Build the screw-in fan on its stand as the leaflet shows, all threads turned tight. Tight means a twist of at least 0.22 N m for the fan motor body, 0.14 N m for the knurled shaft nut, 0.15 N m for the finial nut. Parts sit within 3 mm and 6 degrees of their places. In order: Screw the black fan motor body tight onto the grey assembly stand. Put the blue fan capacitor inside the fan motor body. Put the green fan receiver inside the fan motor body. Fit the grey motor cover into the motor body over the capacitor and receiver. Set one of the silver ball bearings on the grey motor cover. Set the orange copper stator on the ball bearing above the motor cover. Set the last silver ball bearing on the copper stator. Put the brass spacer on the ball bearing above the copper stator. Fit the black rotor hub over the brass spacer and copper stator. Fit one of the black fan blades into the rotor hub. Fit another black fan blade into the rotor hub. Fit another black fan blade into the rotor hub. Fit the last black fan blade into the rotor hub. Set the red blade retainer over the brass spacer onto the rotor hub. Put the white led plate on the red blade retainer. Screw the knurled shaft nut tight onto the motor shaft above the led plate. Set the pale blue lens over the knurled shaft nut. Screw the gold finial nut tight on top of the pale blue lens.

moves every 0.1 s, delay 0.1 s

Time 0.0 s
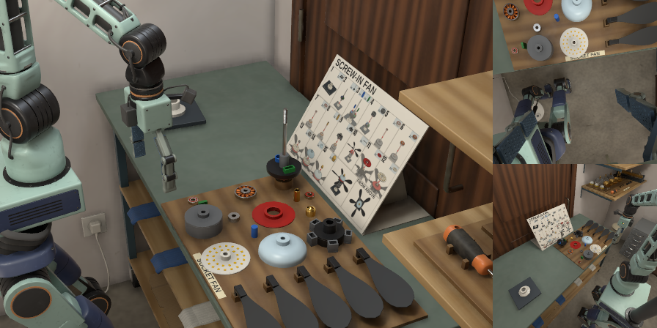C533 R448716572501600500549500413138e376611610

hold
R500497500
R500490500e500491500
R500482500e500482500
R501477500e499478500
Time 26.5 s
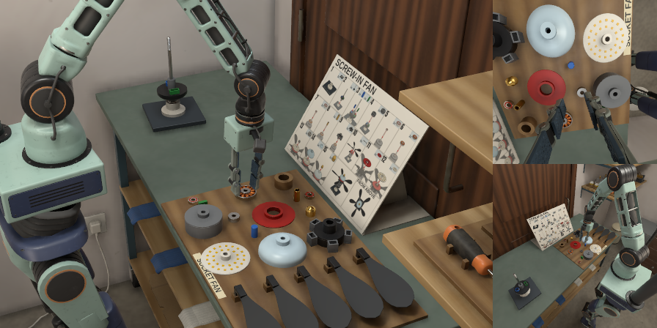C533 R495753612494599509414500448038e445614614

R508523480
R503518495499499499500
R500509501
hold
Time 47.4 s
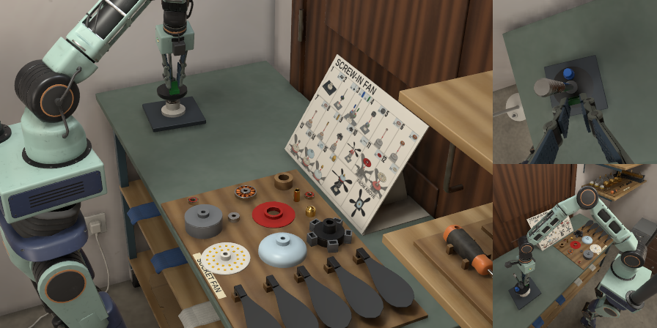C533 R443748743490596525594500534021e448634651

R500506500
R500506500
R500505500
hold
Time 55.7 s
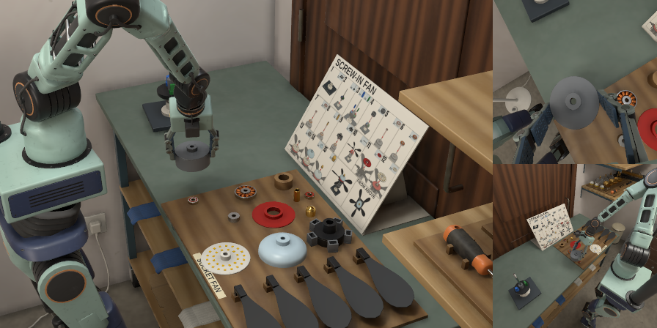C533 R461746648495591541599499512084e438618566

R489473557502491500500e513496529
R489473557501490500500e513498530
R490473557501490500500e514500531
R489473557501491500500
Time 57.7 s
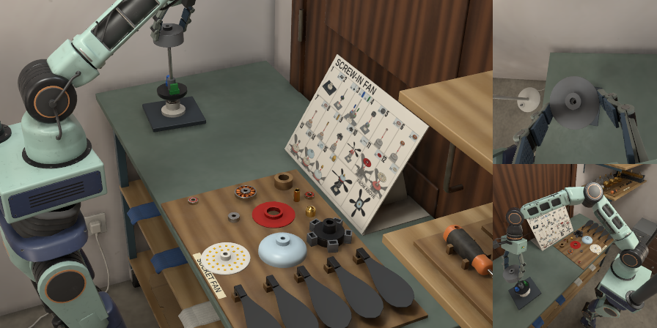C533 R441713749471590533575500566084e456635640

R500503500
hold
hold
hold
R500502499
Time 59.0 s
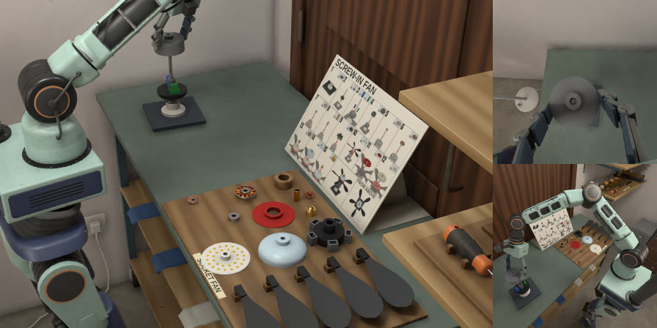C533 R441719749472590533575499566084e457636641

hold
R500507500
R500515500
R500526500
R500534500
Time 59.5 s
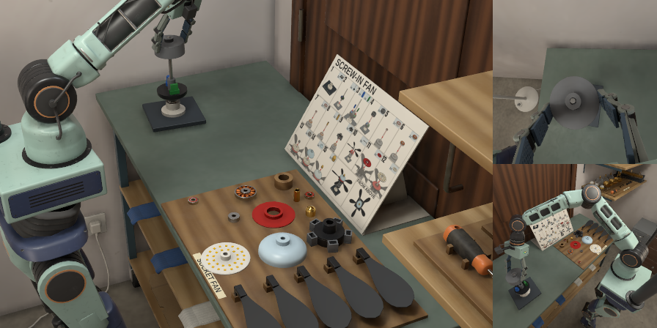C533 R441722749472590533575500566084e458638641

R500538500
R500539500
R500536500
R500532500
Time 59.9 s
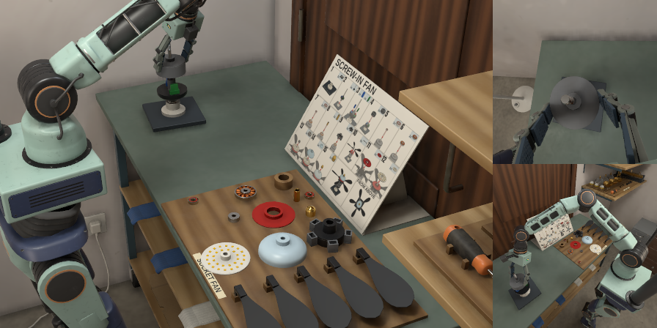C533 R441738749472590532575500566084e460644644

R500523500e505514504
R500514500
R501509500
R500506500
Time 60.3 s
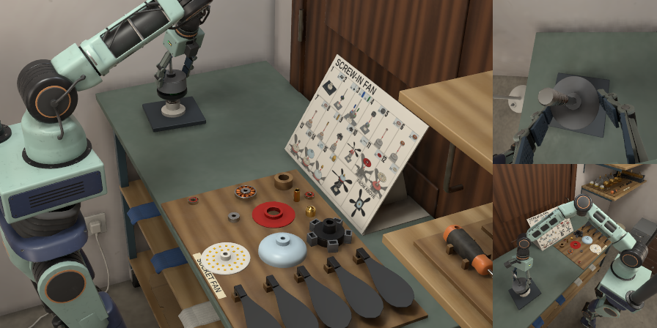C533 R441749749472590533575500566084e462650646

R500504500
hold
hold
R500500500
hold
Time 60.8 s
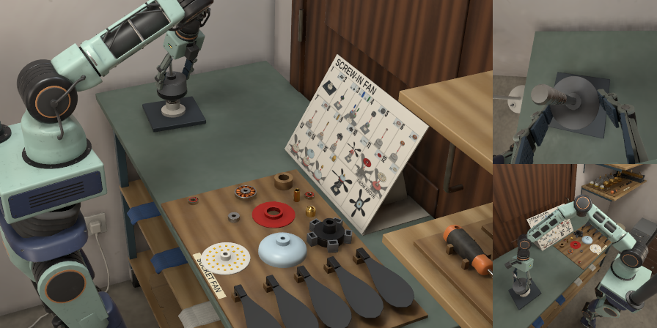C533 R441750749472590533575499566084e462651646

hold
hold
R500500501500500500515
hold
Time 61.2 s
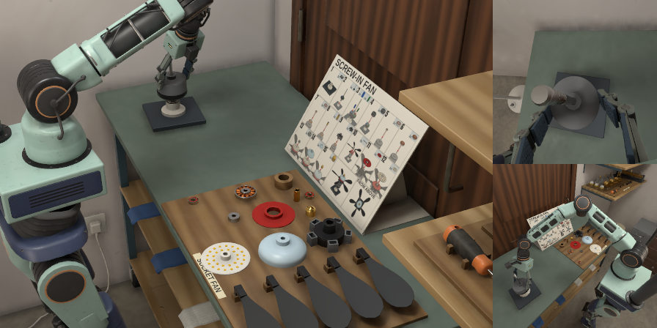C533 R441750749472590533575499566085e462650646

hold
hold
R500498499
R500491499
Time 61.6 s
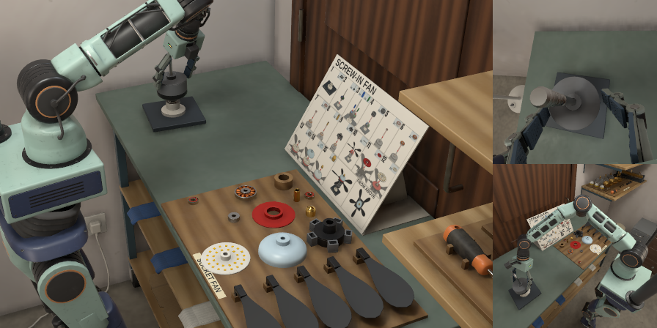C533 R441750750472590533575499566099e462651647

R501481499
R501468499
R506462493499503500500
R518469480498508499500
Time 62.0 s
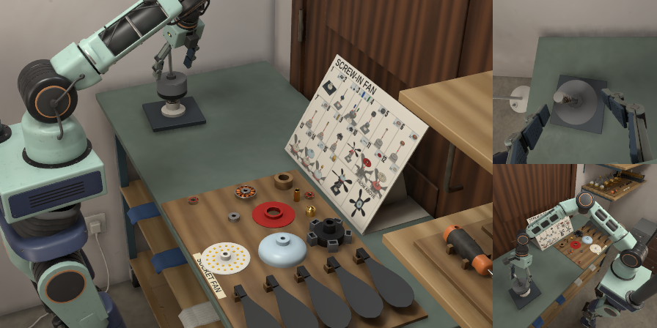C533 R442740749473590533576499565099e461646644

R528481468497513498500
R536498459496517498500
R539510455495518498500e499481470
R542514453494519498500e498485473
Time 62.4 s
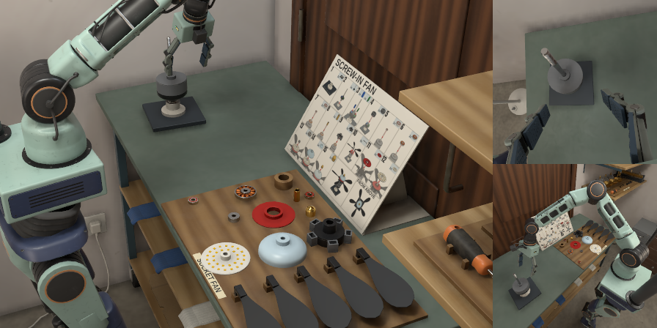C533 R455734734482593533588500547099e459634633

R542514453494519498500e496485476
R541513453494519498500e495487479
R540513454494519498500
R540513454494518499500
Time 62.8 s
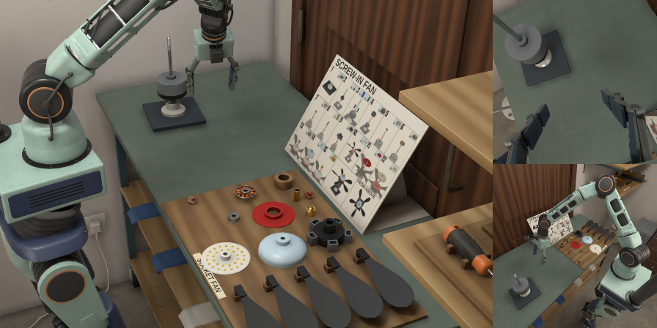C533 R473740713494596529598500520099e458628622

R540513454494518499500
R541513454494519500500
R540513454494519500500
R541514453494519500500
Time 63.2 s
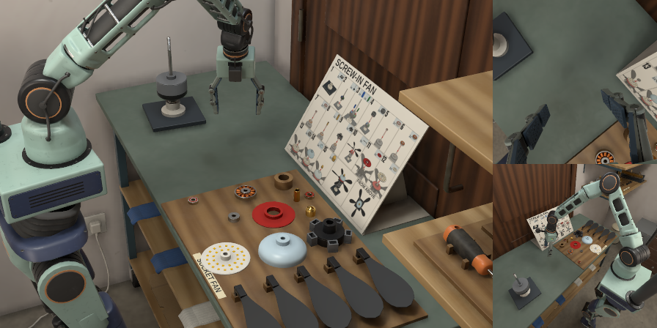C533 R491746692501598521600501491099e457625615

R540513454494518501500
R540513454495518501500e510509489
R540513453495519501500e511511489
R539513454494519502500e511514492
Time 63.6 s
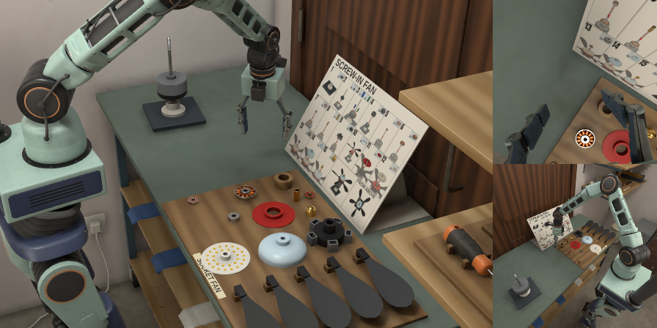C533 R509752671504599513593501464099e460628611

R539513455494519502500e512517493
R540513454495519502500
R538515456496517502500
R533519462496515502500
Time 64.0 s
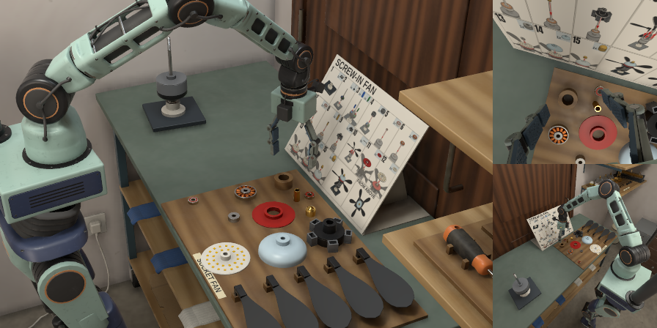C533 R526758651502600504579501438099e466636606

R523522473497511502500
R511521488498505500500
R503517497
R499508501500500499500
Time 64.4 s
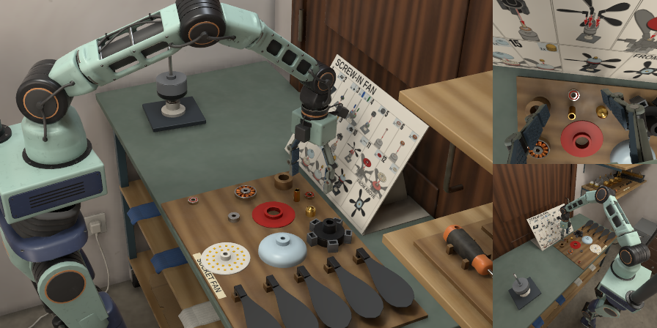C533 R535767641500600501570501428099e472646605

R499501501
hold
hold
hold
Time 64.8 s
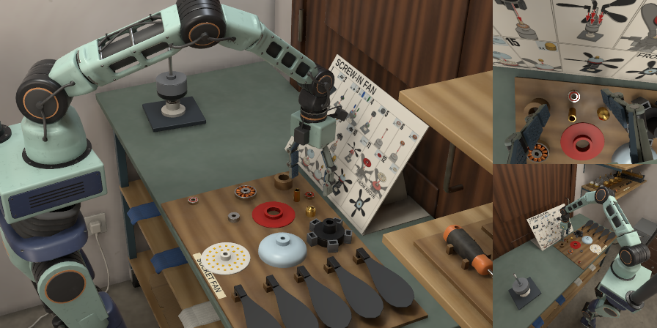C533 R534768641500600501570500428099e472647606

R500500500500500500460
R500500500500500500460
R500500500500500500460
R500500500500500500460
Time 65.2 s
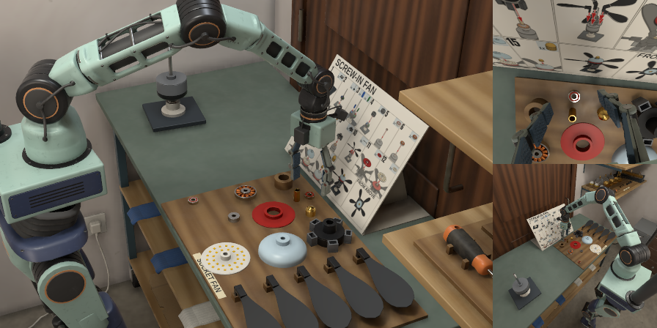C533 R534768641500600501570500428081e472646606

R500500500500500500468
hold
hold
hold
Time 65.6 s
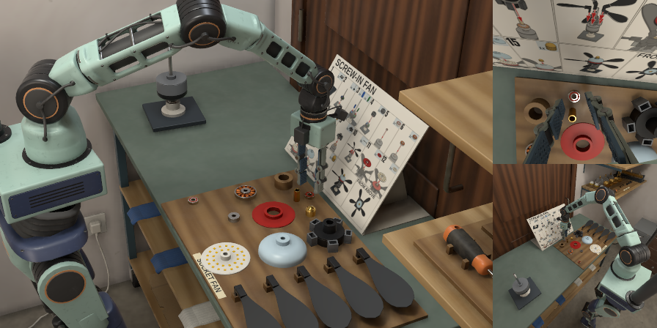C533 R534768641500600501570500428042e472646606

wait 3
R500506500
R500512500
R500516501
R500516501
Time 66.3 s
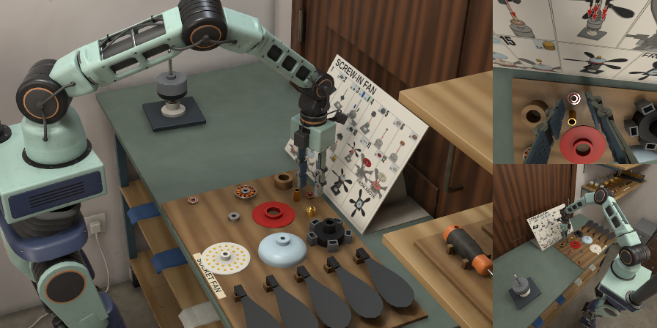C533 R534772641500600501570500428042e473648606

R500511500
hold
hold
R500500500500500500460
R500500500500500500460
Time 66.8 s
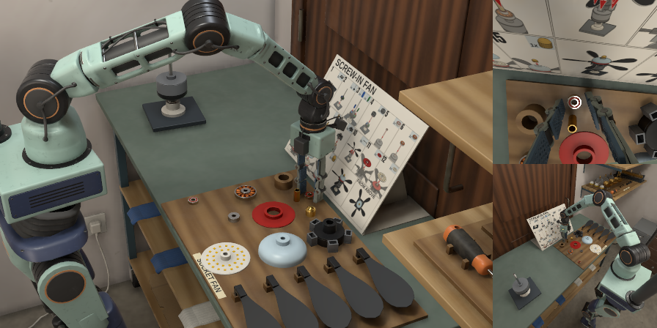C533 R534776641500600501570500428042e474651607

R500500500500500500460
R500500500500500500464
hold
hold
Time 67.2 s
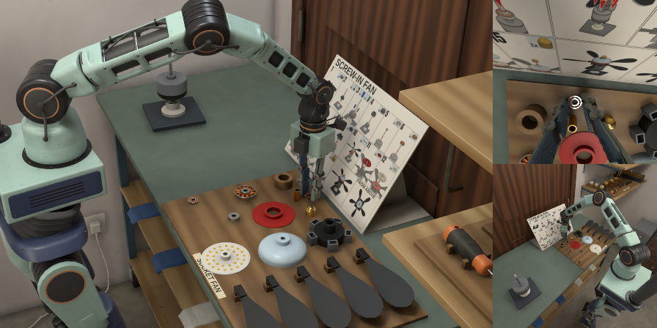C533 R534776642500600501570500428024e474651607

hold
hold
R500492500
R498483502
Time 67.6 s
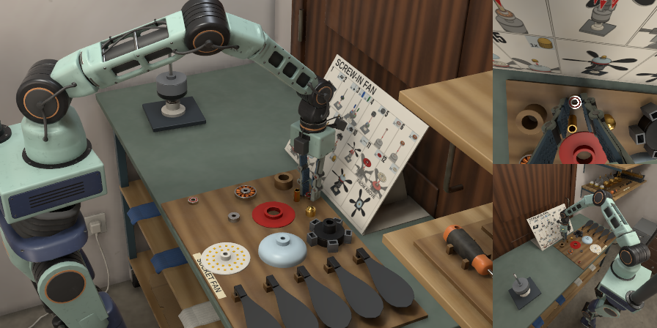C533 R534776641500600501570500428023e474651607

R487475514500496500500
R475473528500492500500
R467472538499490500500e485474512
R463473543500489501500e484475514
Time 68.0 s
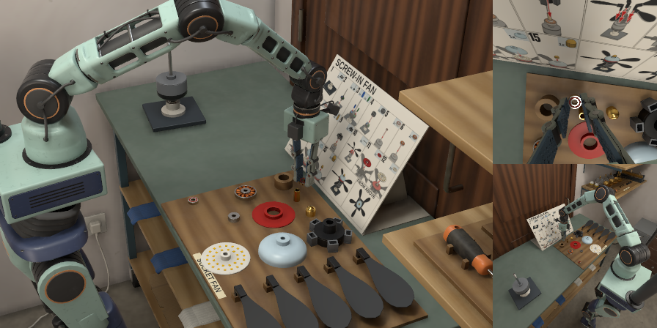C533 R529766648501600501574500432023e470642608

R463474543500489501500e484477517
R461474545500489501500e483479518
R461474544500489501500e483482517
R462474543500488501500e483484517
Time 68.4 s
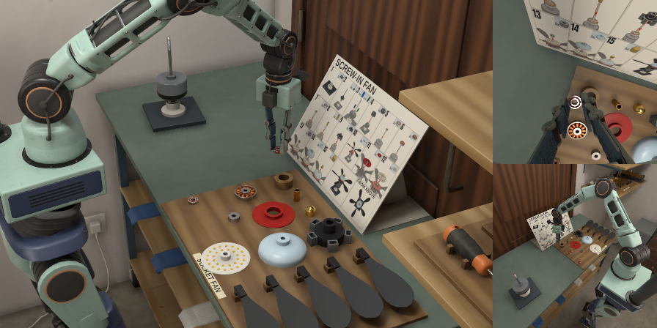C533 R512754667501600501584500446023e462632616

R463474543500488500500e484486517
R462474544500489500500
R462474544500489501500
R462474544500489501500
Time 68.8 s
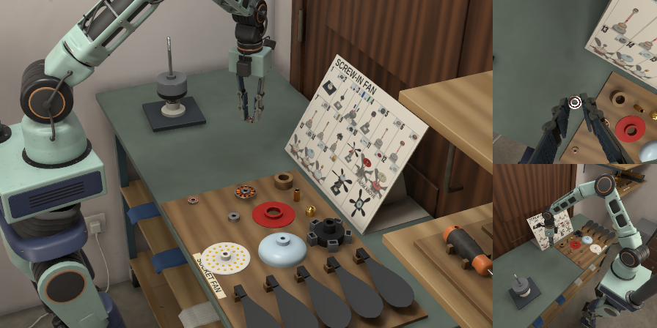C533 R495742687501600501592500462023e455625624

R462474544500488501500
R462474544500488500500
R462473544500489500500
R462474544500489500500
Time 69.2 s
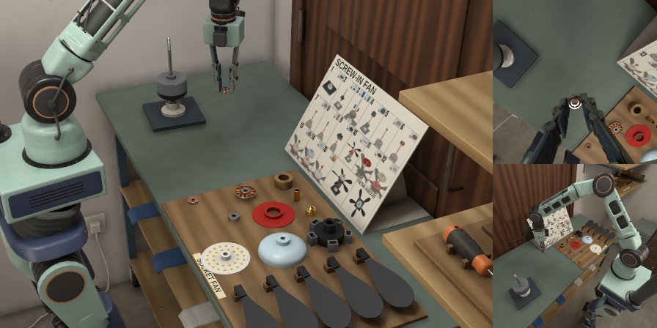C533 R479731706500600500598500479023e448622633

R462474544501488500500e491504522
R463475543501489501500
R463474544500489501500
R462475544500489500500
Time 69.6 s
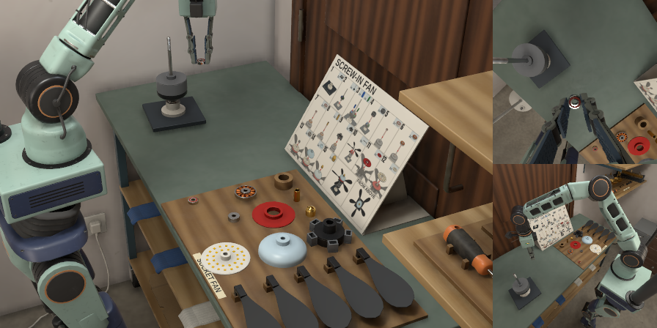C533 R462719726500600501600500496023e443623643

R462475544501489500500
R463476542501489500500
R472488533500491500500
R480500523500494500500
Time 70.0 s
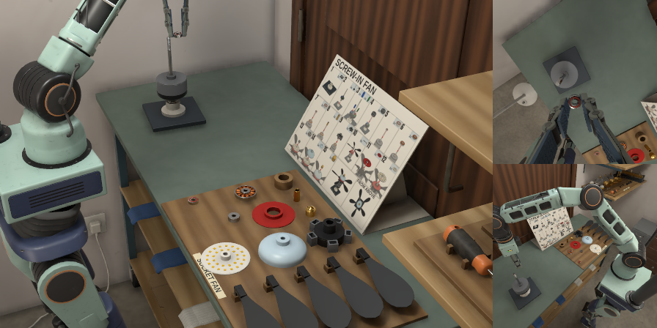C533 R445708745499600500599501513023e435628657

R491511511501497500500
R498514503
R501510499
hold
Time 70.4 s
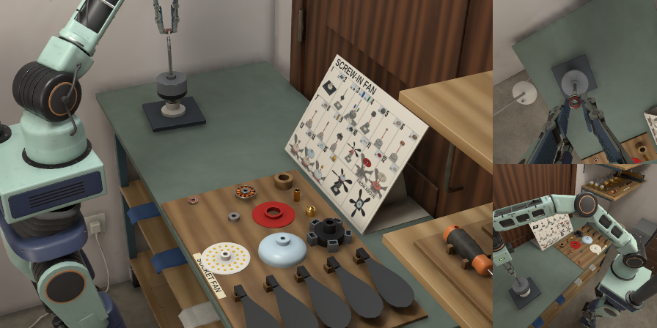C533 R440711751500600501598500519023e433632663

hold
R500500500
hold
R500502500
R500503500
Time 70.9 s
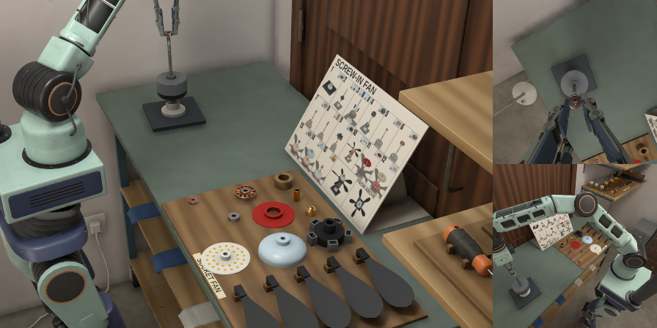C533 R440712751499600501598500519023e433632663

R500505500
R500506500
R500505500
R500505500
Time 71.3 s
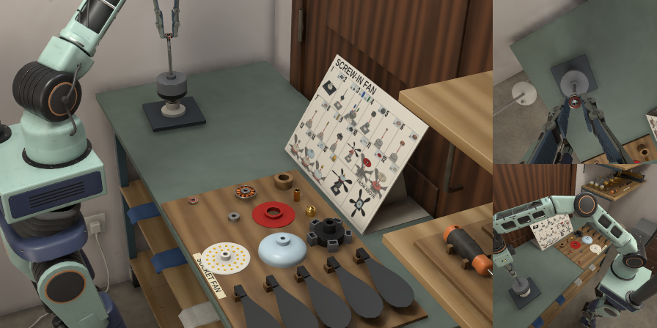C533 R440714751499600501598500519023e434632663

hold
hold
hold
hold
R501508500
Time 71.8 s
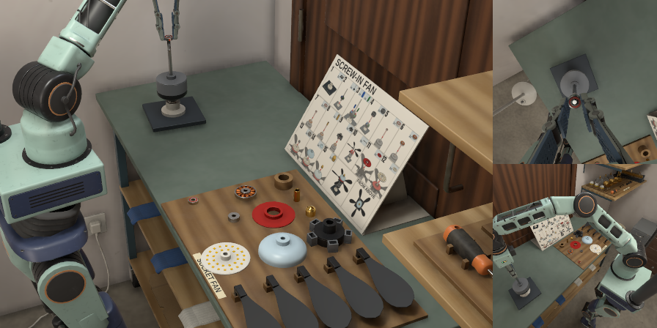C533 R440715751499600501598500519023e434633663

R501519500
R501532500e508511504
R500541500
R501543501
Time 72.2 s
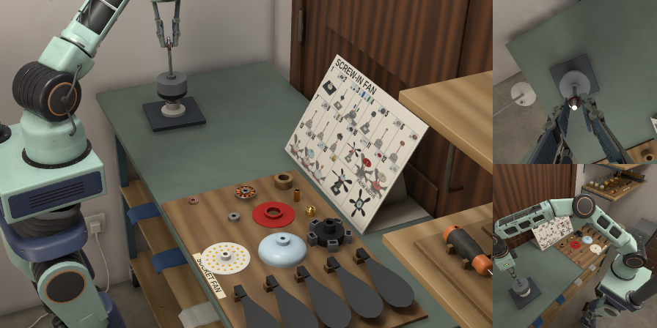C533 R440723751499600501598501519023e436635664

R500541500
R501531500
R501519500
R501512500
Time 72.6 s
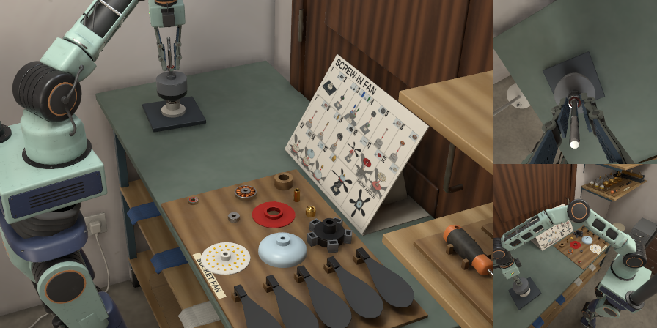C533 R440740751499600500598501519023e438641667

R500509500
R500505501
hold
hold
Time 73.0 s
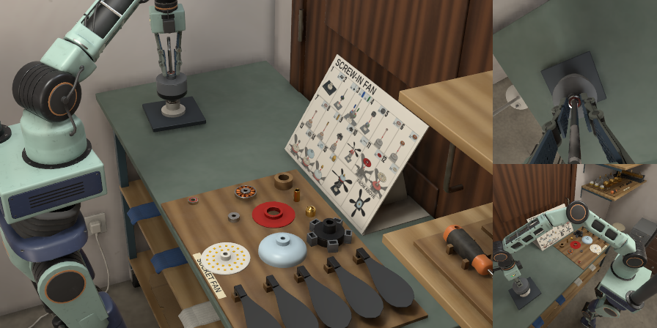C533 R440743751500600501598500519023e438642668

R500501501
hold
hold
hold
R500500500
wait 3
R500500501500500500540
R500500501500500500540
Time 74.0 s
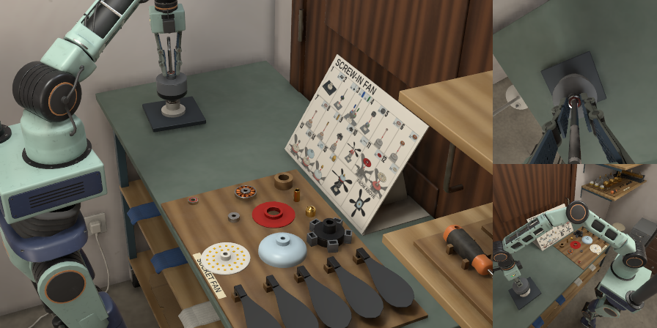C533 R440743751500600501598500519023e438642668

R500500500500500500540
R500500500500500500540
R500500500500500500531
hold
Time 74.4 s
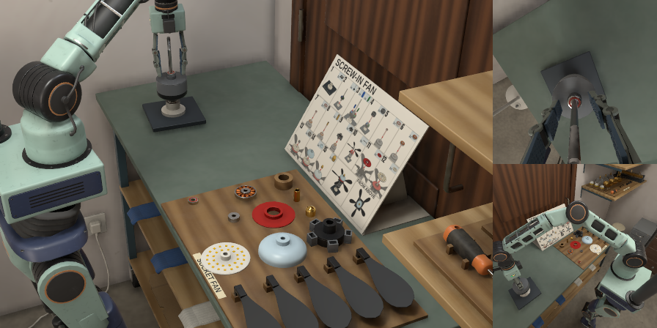C533 R440743751500600501598500519061e438642668

hold
hold
R500498500
R500492500
R503487495500501500500
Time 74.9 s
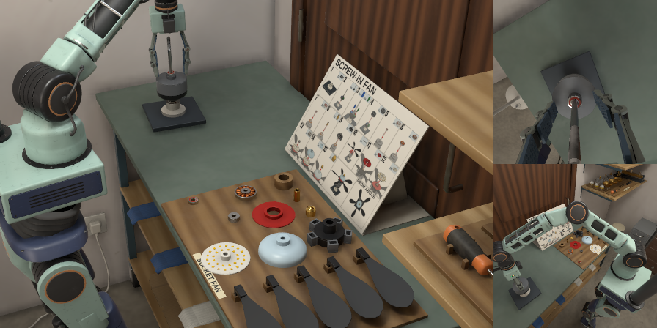C533 R440743751500600501598500519072e438642668

R511491478500504500500
R520499461500506500500
R528505449500508500500
R529509444500509500500
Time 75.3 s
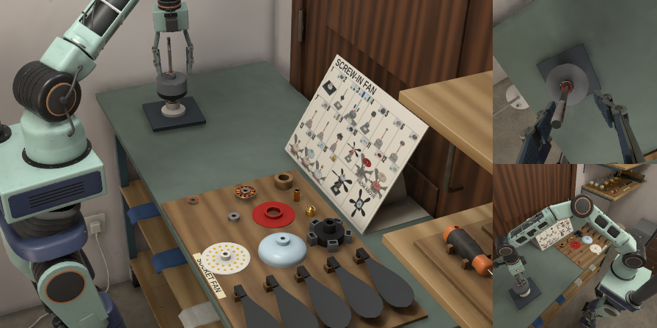C533 R444740742500600501599500514072e440635660

R528511443500510501500e514481462
R529512443499510501500e513485463
R529512443499509500500e510486466
R529511444499509500500e507487467
